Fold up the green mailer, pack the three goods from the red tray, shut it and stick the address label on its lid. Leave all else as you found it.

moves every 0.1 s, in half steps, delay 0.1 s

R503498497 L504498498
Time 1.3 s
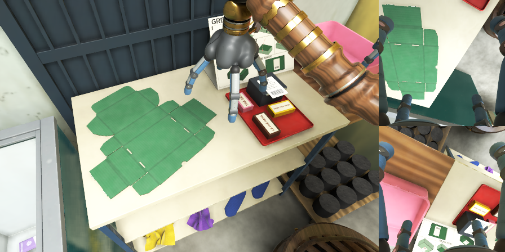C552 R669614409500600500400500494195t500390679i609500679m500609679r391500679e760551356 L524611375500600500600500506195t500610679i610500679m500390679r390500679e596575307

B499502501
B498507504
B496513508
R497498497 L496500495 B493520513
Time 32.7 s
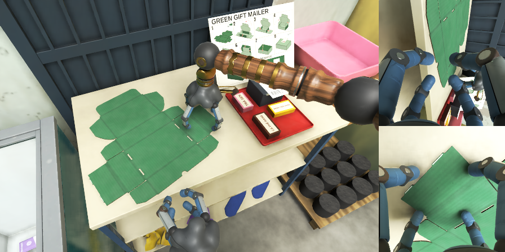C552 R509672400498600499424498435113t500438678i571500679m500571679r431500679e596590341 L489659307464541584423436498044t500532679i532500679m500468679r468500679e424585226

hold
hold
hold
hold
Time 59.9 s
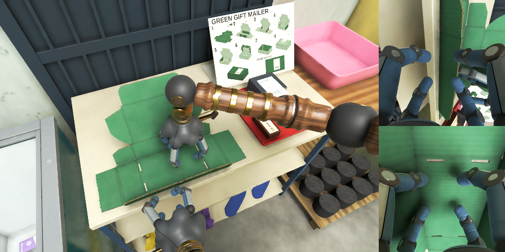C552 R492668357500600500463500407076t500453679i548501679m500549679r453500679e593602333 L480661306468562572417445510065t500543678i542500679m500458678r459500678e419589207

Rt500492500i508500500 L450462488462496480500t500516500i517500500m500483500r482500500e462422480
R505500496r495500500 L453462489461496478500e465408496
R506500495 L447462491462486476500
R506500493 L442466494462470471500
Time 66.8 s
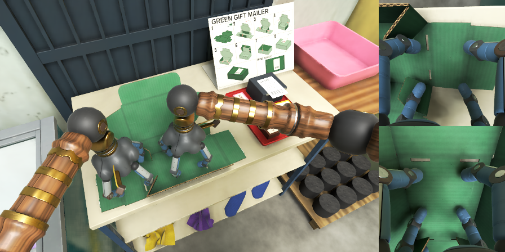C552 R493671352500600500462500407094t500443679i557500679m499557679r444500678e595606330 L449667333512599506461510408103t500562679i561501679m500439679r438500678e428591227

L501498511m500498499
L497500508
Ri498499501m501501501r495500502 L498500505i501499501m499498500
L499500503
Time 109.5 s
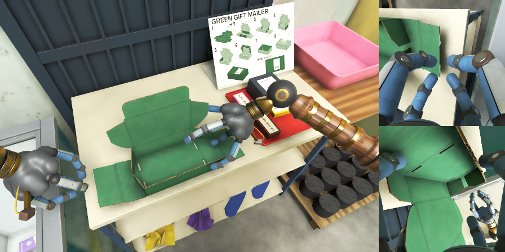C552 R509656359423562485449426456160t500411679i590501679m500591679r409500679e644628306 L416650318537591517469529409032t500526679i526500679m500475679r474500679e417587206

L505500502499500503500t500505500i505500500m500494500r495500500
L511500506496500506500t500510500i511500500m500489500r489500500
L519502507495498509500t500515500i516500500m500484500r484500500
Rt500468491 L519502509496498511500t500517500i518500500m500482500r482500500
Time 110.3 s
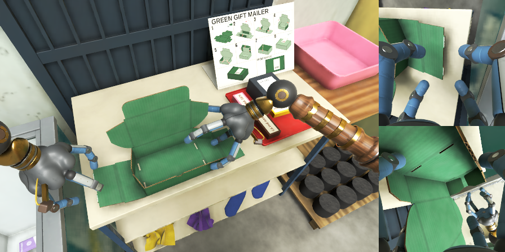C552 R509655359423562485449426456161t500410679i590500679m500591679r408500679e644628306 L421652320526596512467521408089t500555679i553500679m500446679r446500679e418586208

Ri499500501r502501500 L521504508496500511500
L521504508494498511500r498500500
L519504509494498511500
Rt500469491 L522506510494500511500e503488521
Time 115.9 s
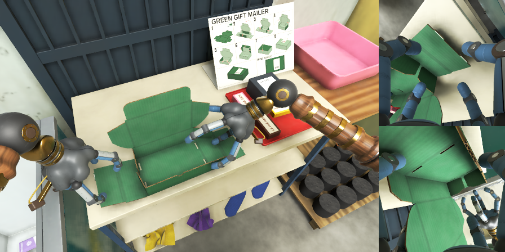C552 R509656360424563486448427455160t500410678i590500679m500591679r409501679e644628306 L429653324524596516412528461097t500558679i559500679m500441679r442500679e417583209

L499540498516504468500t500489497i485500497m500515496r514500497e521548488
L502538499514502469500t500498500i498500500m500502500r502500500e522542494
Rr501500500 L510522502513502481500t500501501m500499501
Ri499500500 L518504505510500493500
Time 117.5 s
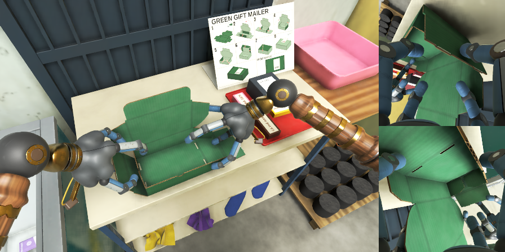C552 R509656360424563486448427455160t500410679i591500679m500591679r410500678e644628306 L452641332539582543416551479089t500555679i554500679m500446679r446500679e421596199

L552488522
L542492518
Rt500479496i497499501 L522496510
L508498503
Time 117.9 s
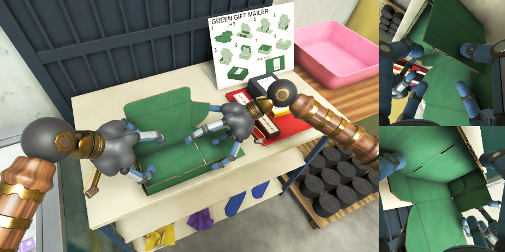C552 R509656360424563486448427455160t500411679i591500679m500591679r409500678e644628306 L465637338539581543416551479090t500555679i554500679m500446679r446500679e422596206

hold
Rr500500501 Lt500498499
Rt500479495i497499500
hold
L502500499
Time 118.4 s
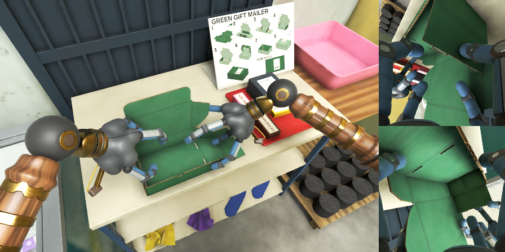C552 R509656360424563486448427455160t500411679i591500679m500591679r409500679e644628306 L466637338539581543417551479089t500555678i554500679m500446679r446500679e422596206

Rr501501500 Le495492504
Lt500499500
hold
L499498498t500501500i498500500m500502500r503500500
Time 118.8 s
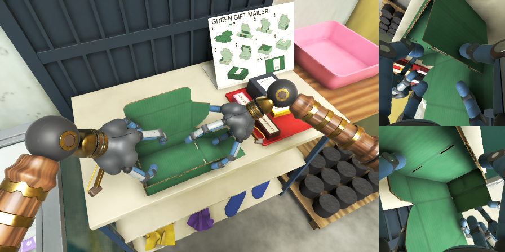C552 R509656360424563486448427455160t500410679i590500679m500591679r409500679e644628306 L466637338539581543416551479089t500554678i554500679m500446679r446500679e422595206

L480494490499498507500i493500500m500508500r508500500
Ri498500500r501500500 L455488479498496514500i489500500m500512500r512500500
L444488475494490511500i489500500m500512500r512500500
L444494475487484506500t500501500i488500500m500512500r513500500
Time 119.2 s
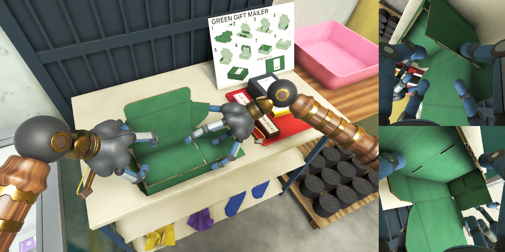C552 R509656360424563486448427455160t500410679i590500679m500591679r409500679e644628306 L459635335533584543414545477082t500556678i547500679m500454679r454500679e420593204

Rt500480496i499500500 L449502480482476499500i488500500m500512500r513500500
L455510483479470492500i488500500m500512500r513500500e493482508
L458512486475470489500i488500500m500512500r511500500
L458512486475470489500i495500500m500506500r506500500
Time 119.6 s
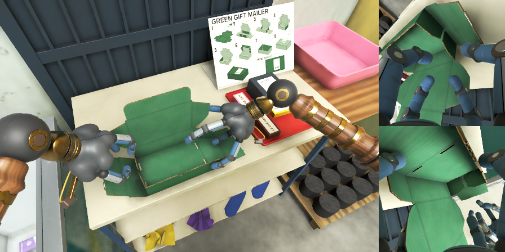C552 R509656360424563486448427455160t500410679i590500679m500591679r410500679e644628306 L448636331528588538420543457071t500557678i535500679m500466679r467500679e418589202

L458514486475468489500i495500500m500505500r504500500
L458514484475468489500t500497500i496500498m500505498r506500498
L458512484475468489500t500486497i482500491m500518490r519500490
Rr500501500 L458512486476468491500t500497501i498500500m500501500r501500500
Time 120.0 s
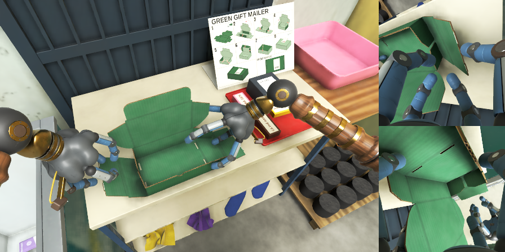C552 R509656360424563486448427455160t500410679i590500679m500591679r410500679e644628306 L437640327528592526440538429061t500555678i527500678m500475678r475500679e417587204

L458514486476470491500t500495501r496500502e497482521
L458514486477470489500t500494502e499482521
L460516485482476491500t500488500
Ri499499501 L462518485490484492500t500487500
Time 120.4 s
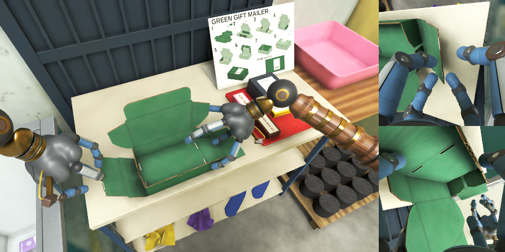C552 R509656360424563486448427455160t500410679i590500679m500591679r410500679e644628306 L428643323531594517462528412051t500545679i525500678m500475679r475500679e416584208

L469522486495492494500t500487500
L474522488499496494500t500488500
L478520490502498495500t500493497i490500495m500510495r510500495
L480518490503500497500t500484491i474500485m500526485r526500485
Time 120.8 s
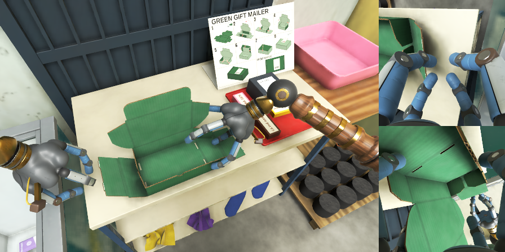C552 R509656360424563486448427455160t500411679i591500679m500591679r410500679e644628306 L421648320536592516469528409035t500530679i525500679m500475679r475500679e417585207

Rr499500500 L488510492t500497501i501500501m500498501r498500501
Rt500480497i499500500 Lt500494499i496500498m500505498r505500498
L503498501500500500500t500491496i490499494m500511493r511499493
Lt500503502i509500504m500491504r491500504
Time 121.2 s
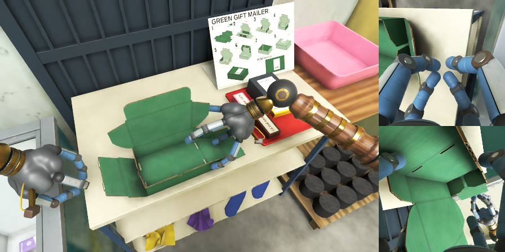C552 R509656360424563486448427455160t500410679i591500679m500591679r409500679e644628306 L418650319537591517469529409020t500523677i517500675m500483675r483500675e418587206

L503500501t500508504i514500506m500485506r485500506
Rr500499500 L508512503503500497500t500517506i522499507m500478507r478499507
L512526503505500491500t500516502i520500503m500481503r480500503
Rr501500500 L510530502504500489500t500517500i519500501m500481501r481500501
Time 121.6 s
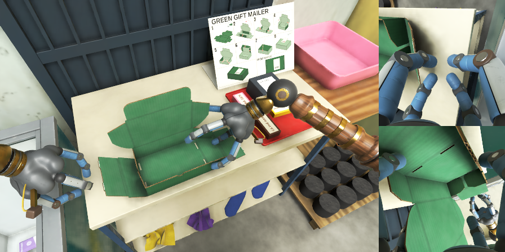C552 R509656360424563486448427455160t500411679i591500679m500591679r409500679e644628306 L419652320539590518470531410038t500530679i528500678m500472679r472500679e418588206

Rt500480496 L503528501504500489500t500518500i519500500m500481500r481500500e509514505
L499528498506500489500t500517500i518500500m500481500r481500500e507514506
L499526498506500489500i513500500r487500500
Ri498500499 L510518502
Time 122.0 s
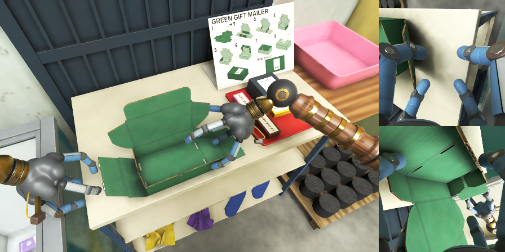C552 R509656360424563486448428455160t500411679i591500679m500591679r409500679e645628306 L420659320547586521473537411081t500551679i550500679m500450679r450500679e420592207

L521506508
Rt500480495 L527490512
L530478513499500503500
L529474511
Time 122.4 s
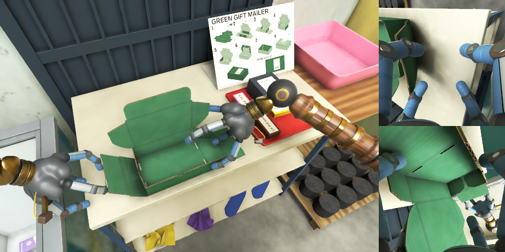C552 R509656360424563486448428455160t500411679i591500678m500591679r409500679e645628306 L423659321549585522474538411089t500554679i554500679m500445679r445500679e422594207

L529472511499500503500
L539464517497500508500e493480514
L552454522495500513500
Ri499500501r501501500 L560460525496500511500
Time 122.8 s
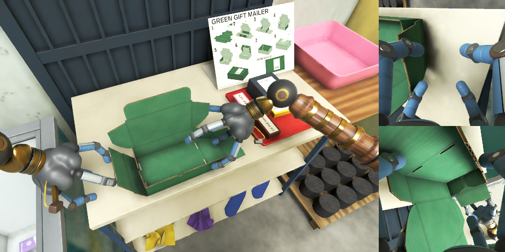C552 R509656360424563486448427455161t500410678i591500678m500591679r409500679e644628306 L430653324545587520472535411090t500554679i554500679m500445679r445500679e421592208

L560474525497500503500
Rt500480497 L555486523497500503500
Rr500501500 L549492521496502506500e505488531
L547502520496500511500e504486533
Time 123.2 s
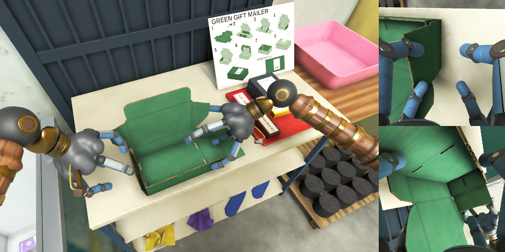C552 R509656360424563486448427455160t500411678i591500679m500591679r410500679e644628306 L444647330539590518470531410090t500554679i554500679m500445679r445500679e421590213

L547510520495500513500
L545518517493500514500
Ri498500501 L538526515493500514500
Rr499500500 L529532511492500517500
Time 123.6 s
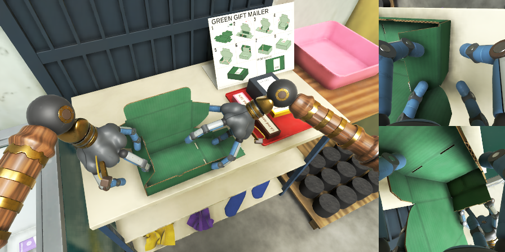C552 R509656360424563486448427455160t500411679i591500679m500591679r410501679e644628306 L453650334530594514468524408089t500554679i554500679m500446679r445500679e422587220

L521532508490500522500
L513528505489500525500i501500501
Ri498500500 L508526503489500525500e513478542
L504528500490500522500
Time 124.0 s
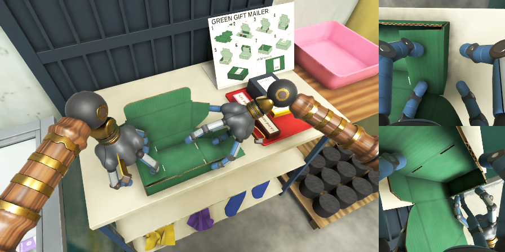C552 R509656360424563486448427455160t500411679i591500679m500591679r409500679e644628306 L456656336515599507465512407090t500554679i555500679m500445679r445500679e425585228

Rr500499500 L502526499492500517500i501500500
L503532501495500513500
L505542502495500513500
L507542501
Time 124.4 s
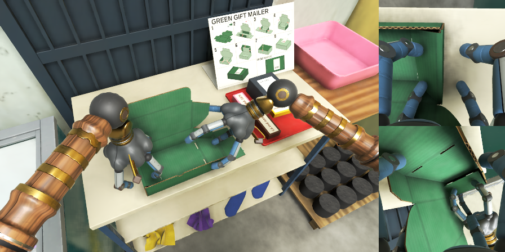C552 R509656360424563486448427455160t500411679i591500679m500591679r409500679e644628306 L456663336503600501464502407090t500554679i555499679m501445679r445500679e428583234

Rt500479496i498500500 L502534499500500504500i500501500m499501500
L490520493
L482508489
L477502489i499501500e492496493
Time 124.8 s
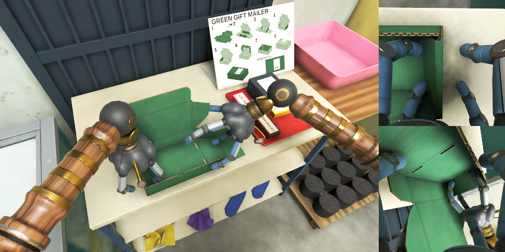C552 R509656360424563486448427455160t500411679i590500679m500591679r409499679e644628306 L456669336500600501464501407090t500554679i556499679m501444679r445500679e430586235

Rr501501501 L477500489e491492495
R502514499 L475498489i497503500m497504499
R504516500i499499500 L474498488
R507518501r501500500 L473500488i493506499m494508499
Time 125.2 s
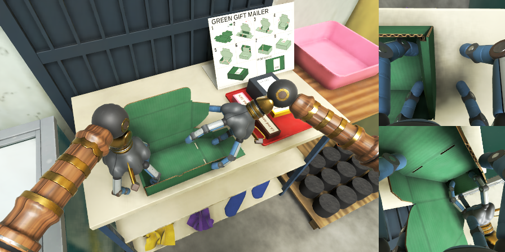C552 R510656360424563486448427455159t500412679i590501679m500591679r409500679e644628306 L452669334501600501463501407095t500554679i561495680m505439680r445500679e428585233

R508520503t500477495 L471500489i491507499m493510499
R508520503t500474495 L473500488i489508498m492512498
R510520502t500472494r499500499 L474500488i488509498m491514498
Rt500470494 L478500490i486509498m490516497
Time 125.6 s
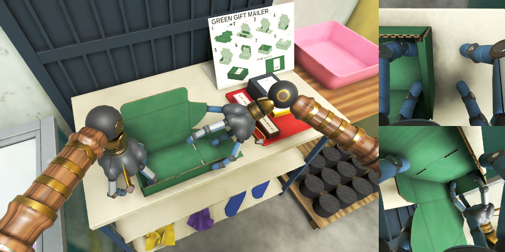C552 R510657360423562486449427455153t500418679i591500679m500591679r410500679e645629305 L449669333501600501463502407097t500554679i561493680m506438680r445500679e427585231

R505518502t500467494 Li485510498m490517497
Rt500466493 Li484511497m489518496
Rt500464492 Li484512497m488519496
Rt500462492 Li484512496m488519495
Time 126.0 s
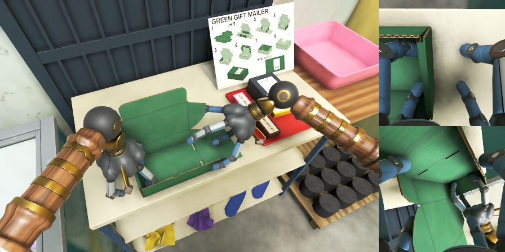C552 R511657360423562486449427455152t500419679i591500679m500591679r409500679e645629305 L449669332501600501463501407094t500554679i558496680m503441679r445500679e427586230

Rt500461491 Li486512496m489518495
Rt500460491 Li487511496
Rt500459490
Rt500458490 Li490508497
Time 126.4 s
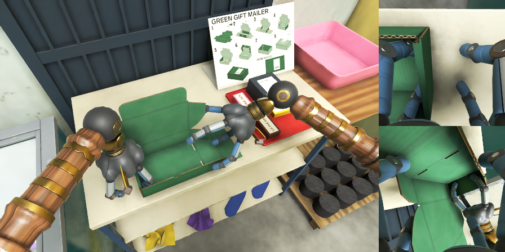C552 R510657360423562486449427455153t500418679i591499679m500591679r409500679e645629305 L448670332501600501463501407088t500554679i553501678m498446678r445500679e427586230

R505520502t500456489 L497496499i491507498m494513497
R503522501t500455488 L508496503498500501500i492507498m495512497
R503526501t500454488 L511500504i493505498
R500532500t500454487 L509504505i496503499m498508498
